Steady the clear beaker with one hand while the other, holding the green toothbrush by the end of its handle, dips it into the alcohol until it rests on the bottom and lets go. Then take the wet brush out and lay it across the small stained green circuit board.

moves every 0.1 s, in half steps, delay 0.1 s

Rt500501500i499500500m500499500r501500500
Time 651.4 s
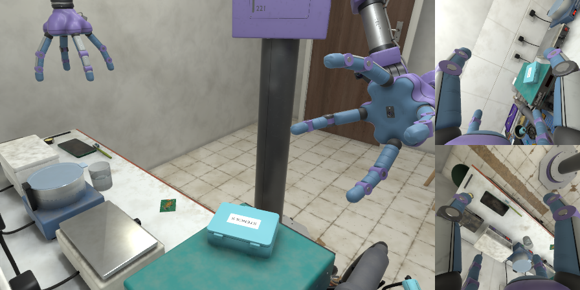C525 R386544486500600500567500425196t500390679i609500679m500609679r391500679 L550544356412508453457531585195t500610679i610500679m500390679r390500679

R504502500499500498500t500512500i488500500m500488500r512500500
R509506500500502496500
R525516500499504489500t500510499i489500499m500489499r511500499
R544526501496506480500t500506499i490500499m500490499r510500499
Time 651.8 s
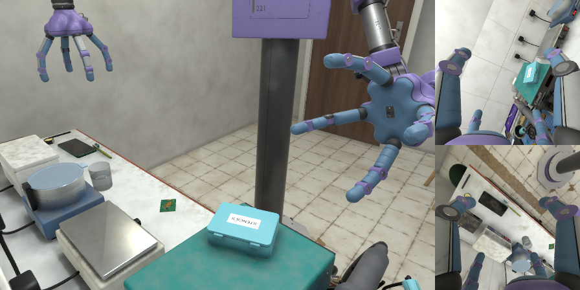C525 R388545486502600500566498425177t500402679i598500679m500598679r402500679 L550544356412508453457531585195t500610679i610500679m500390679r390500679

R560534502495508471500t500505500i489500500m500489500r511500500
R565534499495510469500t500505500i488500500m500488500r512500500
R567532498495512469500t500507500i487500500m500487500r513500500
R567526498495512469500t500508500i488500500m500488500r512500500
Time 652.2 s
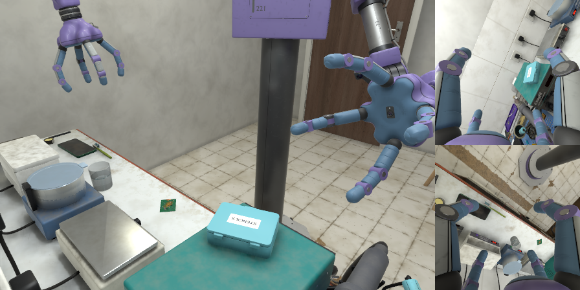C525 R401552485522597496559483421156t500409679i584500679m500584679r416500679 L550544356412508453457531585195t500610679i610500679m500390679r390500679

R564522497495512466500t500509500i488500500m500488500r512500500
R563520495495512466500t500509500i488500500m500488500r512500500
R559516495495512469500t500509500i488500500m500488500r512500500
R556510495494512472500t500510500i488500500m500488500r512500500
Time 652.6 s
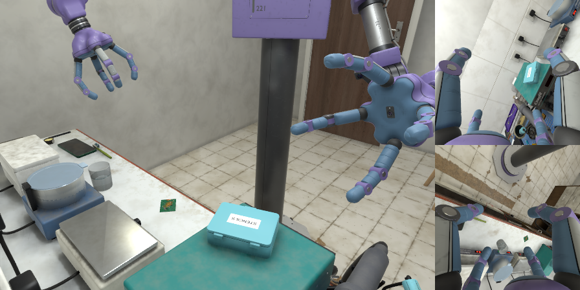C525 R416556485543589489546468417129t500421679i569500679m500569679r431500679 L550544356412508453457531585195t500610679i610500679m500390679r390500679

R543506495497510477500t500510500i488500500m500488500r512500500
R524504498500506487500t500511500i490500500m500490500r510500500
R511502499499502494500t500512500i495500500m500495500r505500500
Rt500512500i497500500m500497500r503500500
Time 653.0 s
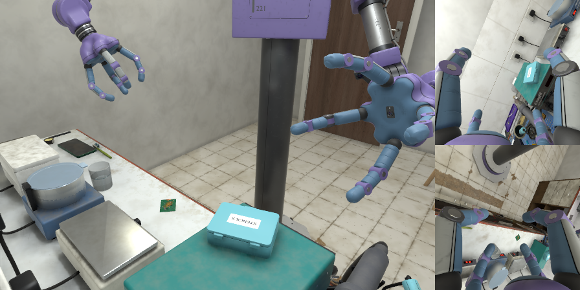C525 R424557484555582485536460415100t500436679i555500679m500555679r445500679 L550544356412508453457531585195t500610679i610500679m500390679r390500679

Rt500501500i498500500m500498500r502500500
Rt500506499i486500497m500486497r514500497
Rt500505500i499500500m500499500r501500500
Rt500504500
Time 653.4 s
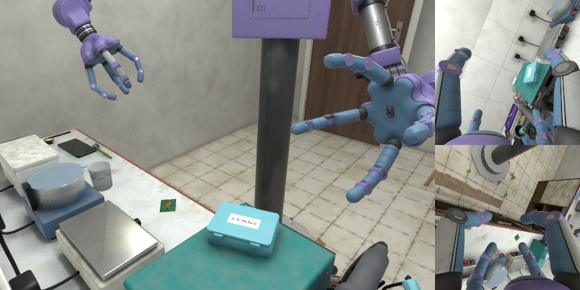C525 R424557484555582484536460416084t500444678i548500678m500548678r452500678 L550544356412508453457531585195t500610679i610500679m500390679r390500679

Rt500502500
R501502497497502499500t500501500
R502504492494506494500
R505508484491510491500
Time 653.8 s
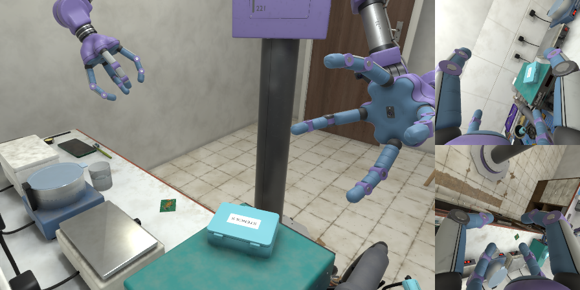C525 R424558483555581483534459416088t500446678i553500679m500553679r447500679 L550544356412508453457531585195t500610679i610500679m500390679r390500679

R506510477487514489500
R505512472482518484500
R501512468480522484500
R498514462479524482500
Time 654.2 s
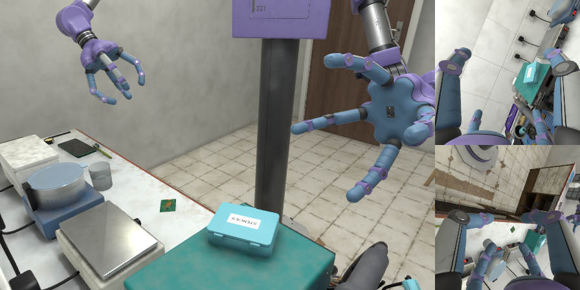C525 R426560477561572466518446418087t500446678i553500679m500553679r447500679 L550544356412508453457531585195t500610679i610500679m500390679r390500679

R495514462478528480500
R491516462478532480500
R486516462477534478500
R481518465480534479500
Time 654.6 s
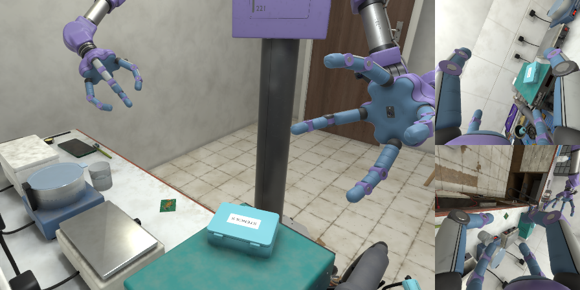C525 R424562468560555442492433427087t500446678i553500679m500553679r447500679 L550544356412508453457532585195t500610679i610500679m500390679r390500679

R478518468482534480500
R475520475483534482500
R475520479487532484500
R476520486490528485500
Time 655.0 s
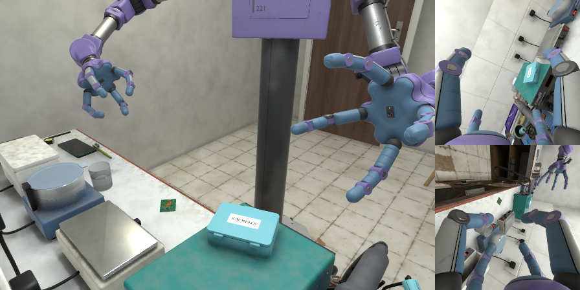C525 R419565462552541425469428438087t500446678i553500679m500553679r447500679 L550544356412508453457531585195t500610679i610500679m500390679r390500679

R480518488493524488500
R482516492495520491500
R488512495496514493500
R492508498498508496500
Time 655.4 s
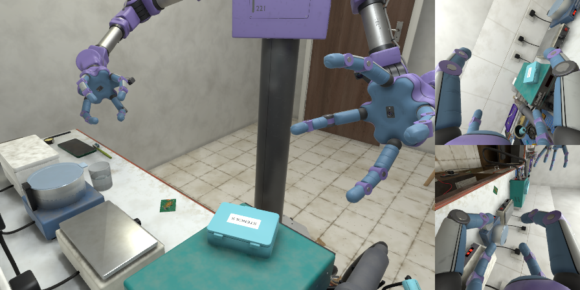C525 R415568460542533415453429449087t500446678i553500679m500553679r447500679 L550544356412508453457531585195t500610679i610500679m500390679r390500679

R497504499499504498500
hold
hold
R500500500
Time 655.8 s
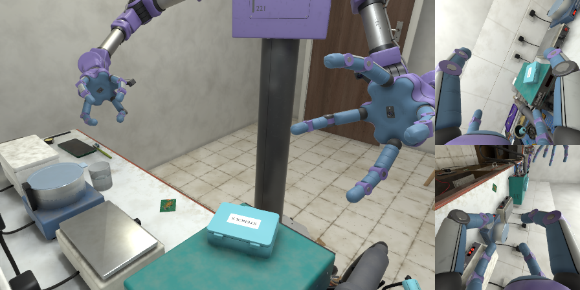C525 R414569460541532415451429450087t500446678i553500679m500553679r447500679 L550544356412508453457531585195t500610679i610500679m500390679r390500679

R499500498
R496498493498504501500
R492494486496508502500
R481486469491518505500
R471478454488528507500
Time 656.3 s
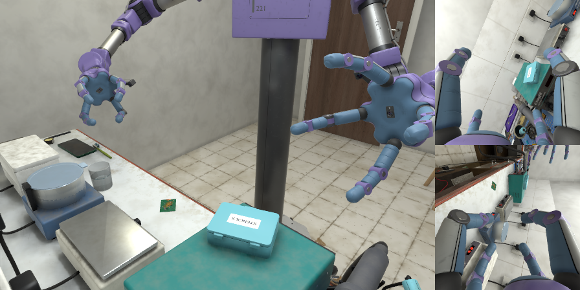C525 R413568458538532413450428452087t500446678i553500679m500553679r447500679 L550544356412508453457531585195t500610679i610500679m500390679r390500679

R463472449488534507500
R460472451488538507500
R456474456489540506500
R455474463491540505500
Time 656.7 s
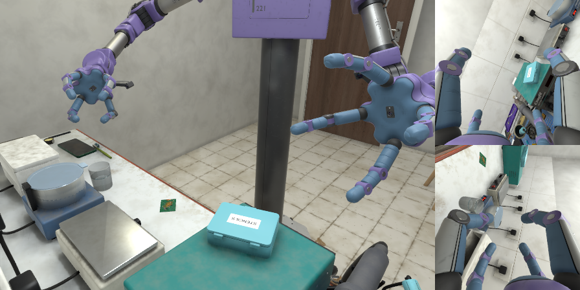C525 R404562447513524404444421473087t500446678i553500679m500553679r447500679 L550544356412508453457531585195t500610679i610500679m500390679r390500679

R453474468492540502500
R453480476496542500500
R454484482496542497500
R455486488498540496500
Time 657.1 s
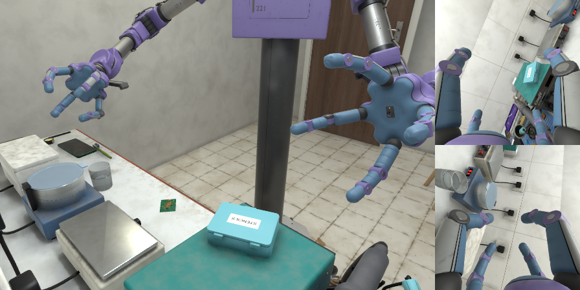C525 R394557441488520403441420491087t500446678i553500679m500553679r447500679 L550544356412508453457531585195t500610679i610500679m500390679r390500679

R458490493501540493500
R461496496502540492500
R464502501504540491500
R471506505507538487500
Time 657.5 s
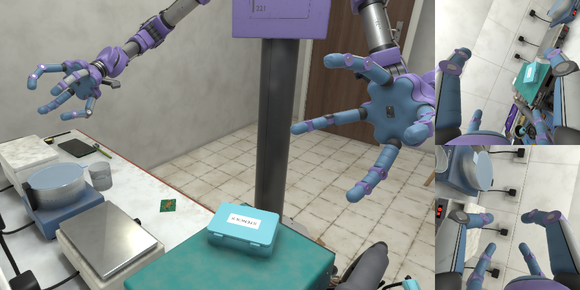C525 R384555440462522410437423508087t500446678i553500679m500553679r447500679 L550544356412508453457531585195t500610679i610500679m500390679r390500679

R479512507508538485500
R485520506511536483500
R494524506512534480500
R505528504514530479500
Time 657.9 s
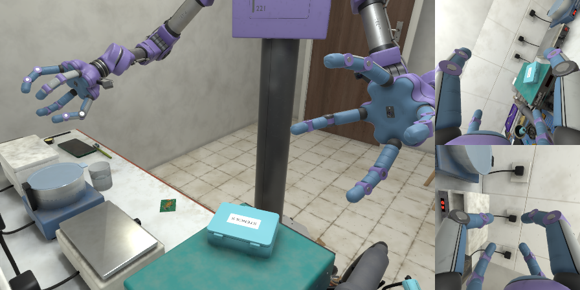C525 R379558442443532424433429521087t500446678i553500679m500553679r447500679 L550544356412508453457531585195t500610679i610500679m500390679r390500679

R519530501516526475500
R532532496520524473500
R547532490521520472500
R562530485522516470500
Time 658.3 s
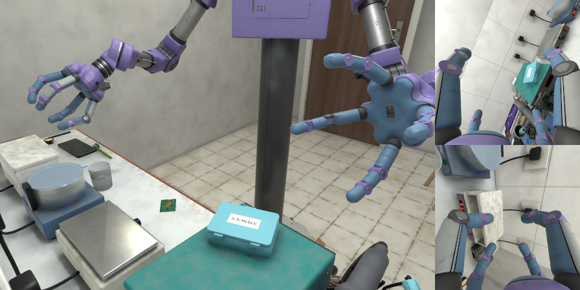C525 R382565443437550441426438527087t500446678i553500679m500553679r447500679 L550544356412508453457532585195t500610679i610500679m500390679r390500679

R576524477522510470500
R589516470524504469500
R597506466525498471500
R601498464524492473500
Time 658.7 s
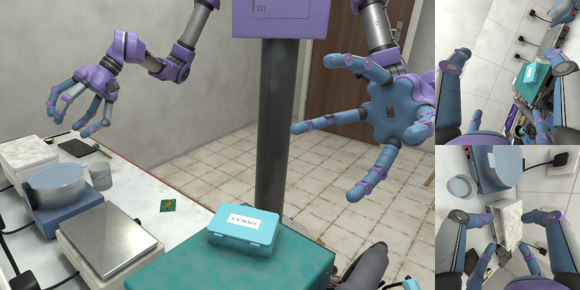C525 R397571439446571455416451523087t500446678i553500679m500553679r447500679 L550544356412508453457532585195t500610679i610500679m500390679r390500679

R595498462522488477500
R580506463517488482500
R544540467511492487500
R512570471
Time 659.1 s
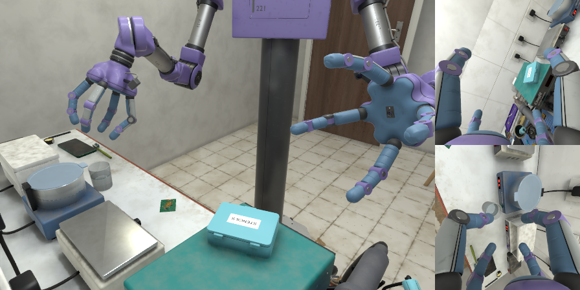C525 R419573431463586464407464509087t500446678i553500679m500553679r447500679 L550544356412508453457531585195t500610679i610500679m500390679r390500679

R495566482
R495538491
R496514497
R497506499
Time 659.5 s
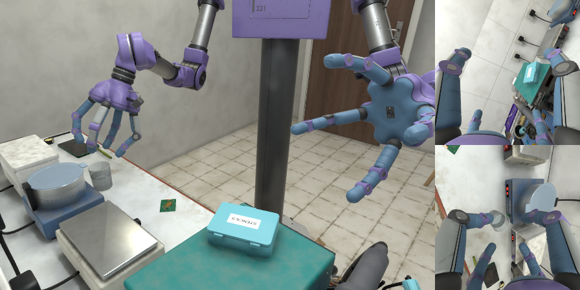C525 R419583427464587465407465508087t500446678i553500679m500553679r447500679 L550544356412508453457531585195t500610679i610500679m500390679r390500679

hold
R500500500
R500500500
R500506500
R497518499
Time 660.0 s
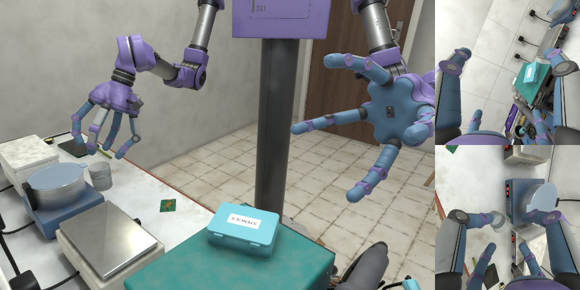C525 R419584427464587465407465508087t500446678i553500679m500553679r447500679 L550544356412508453457531585195t500610679i610500679m500390679r390500679

R493540499
R490558499
R492560498
R495552496
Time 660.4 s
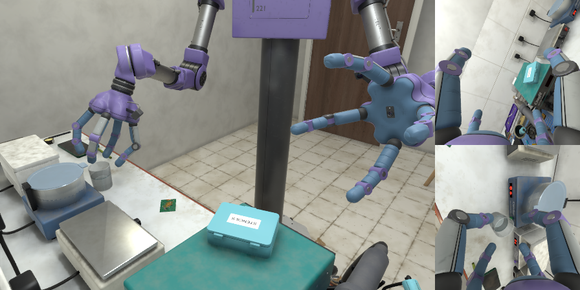C525 R417592427464587465407465508087t500446678i553500679m500553679r447500679 L550544356412508453457531585195t500610679i610500679m500390679r390500679

R496544497
R496538497
R497524499
R500512500
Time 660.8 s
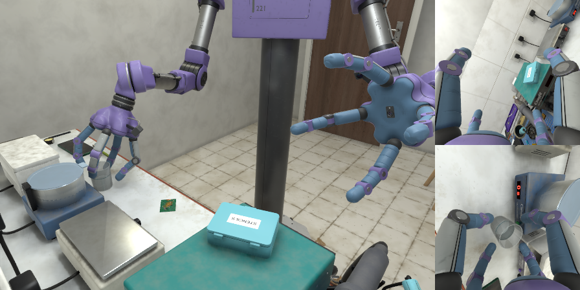C525 R416602426464587465407465508087t500446678i553500679m500553679r447500679 L550544356412508453457531585195t500610679i610500679m500390679r390500679

R500504500
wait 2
R500500500
Rt500505500i494500500m500494500r506500500
Rt500511500i488500500m500488500r512500500
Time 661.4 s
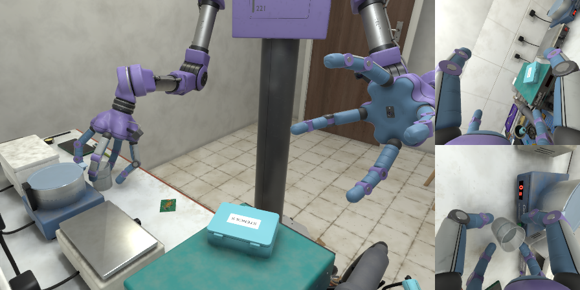C525 R416603426464587465407465508087t500446678i553500679m500553679r447500679 L550544356412508453457531585195t500610679i610500679m500390679r390500679

Rt500511500i488500500m500488500r512500500
Rt500511500i488500500m500488500r512500500
Rt500511500i488500500m500488500r512500500
Rt500511500i488500500m500488500r512500500
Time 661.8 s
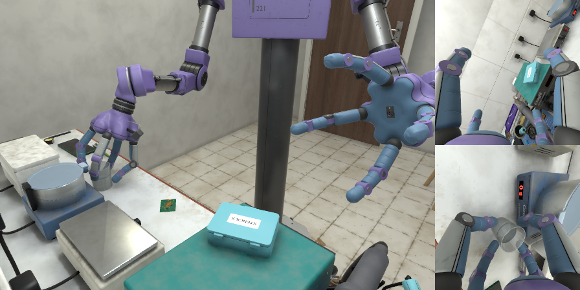C525 R416603426464587465407465508062t500459679i541500679m500541679r459500679 L550544356412508453457531585195t500610679i610500679m500390679r390500679

Rt500500499i497500499m500498499r502500499
Rt500502498i493500496m500493496r507500496
hold
Rm500494497
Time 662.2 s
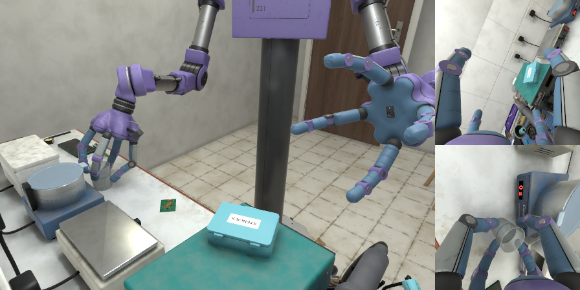C525 R416603426464587465407465508056t500462679i538500679m500537679r462500679 L550544356412508453457531585195t500610679i610500679m500390679r390500679

Rm500495498r506500497
hold
hold
R500498500
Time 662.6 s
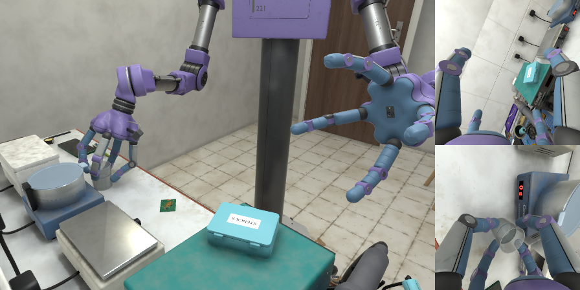C525 R416603426464587465407465508056t500462679i538500679m500537679r462500679 L550544356412508453457531585195t500610679i610500679m500390679r390500679

R502494499
R506482494500498500500
R515474490500496500500
R531476481500486500500
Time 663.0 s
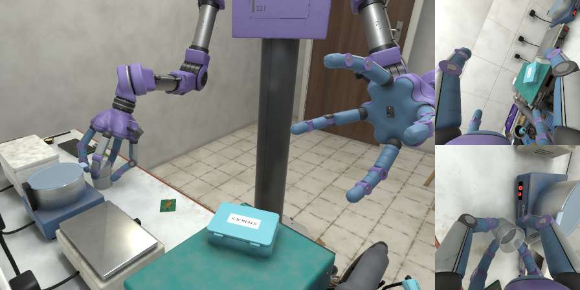C525 R417601425465587465407465507056t500462679i538500679m500537679r462500679 L550544356412508453457531585195t500610679i610500679m500390679r390500679

R547482473500476500500
R558488464500466500500
R563492461500462500500
R567496459500460500500
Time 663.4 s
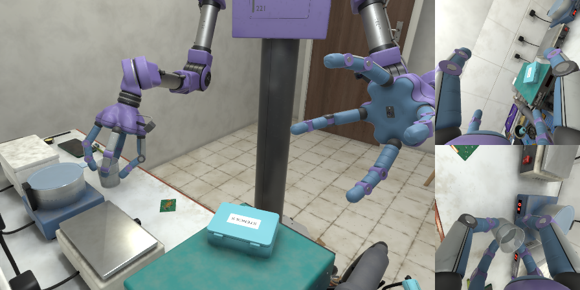C525 R426598420470587460407465493056t500462679i538500679m500537679r462500679 L550544356412508453457531585195t500610679i610500679m500390679r390500679

R567496459500460500500
R568496458500460500500
R567496459499460498500
R567496459499462498500
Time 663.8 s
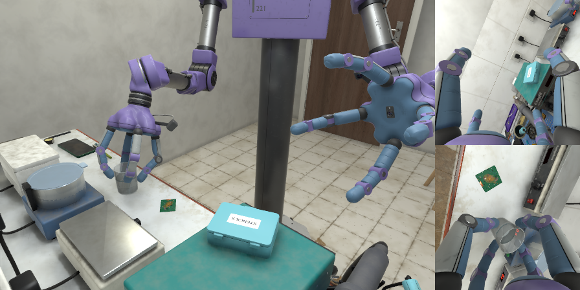C525 R441597411483587453413464466056t500462679i538500679m500537679r462500679 L550544356412508453457531585195t500610679i610500679m500390679r390500679

R567498459499462498500
R567500459500460500500
R565504460500460500500t500504498r506499498
R564502459499460498500
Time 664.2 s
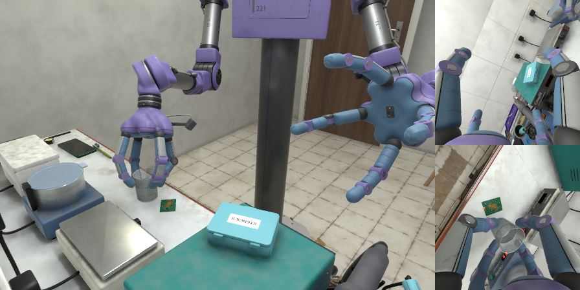C525 R457597401499587450429464439056t500462679i538500679m500537679r462500679 L550544356412508453457531585195t500610679i610500679m500390679r390500679

R567504459499460498500
R565502460500460500500
R565504460500462500500
R562504460499464498500i494499498m502496499
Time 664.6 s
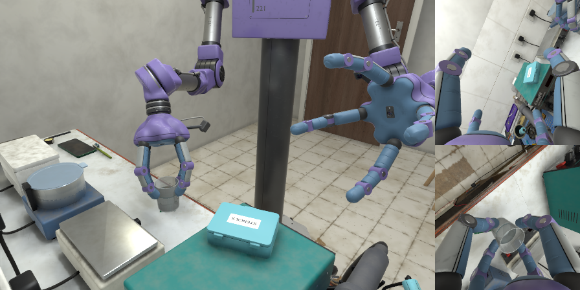C525 R472598393514587452449465421056t500462678i538500679m499537679r462499679 L550544356412508453457531585195t500610679i610500679m500390679r390500679

R557508462499466498500
R544514472500476500500
R529520482500488500500
R516520491
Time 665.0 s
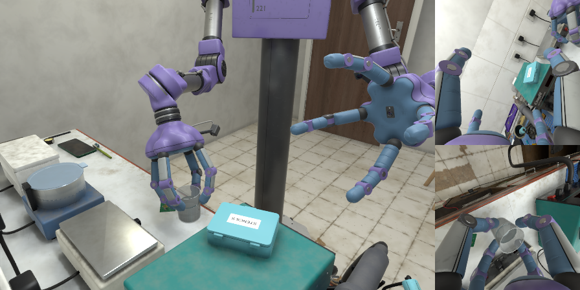C525 R482600386523587456466465413056t500462678i538499679m500537679r462500679 L550544356412508453457531585195t500610679i610500679m500390679r390500679

R507518496500498500500
R503512501
hold
hold
